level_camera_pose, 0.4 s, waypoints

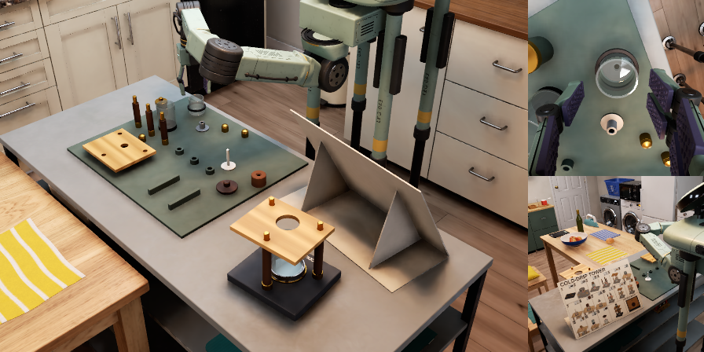R -228 929 1775, 0 100 0, 95 0 31, 66. Base. Camera 1828, -1 58 81, 100 1 0
R443732694500600500595500531066 B500500500

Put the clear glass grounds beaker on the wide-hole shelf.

R443741694
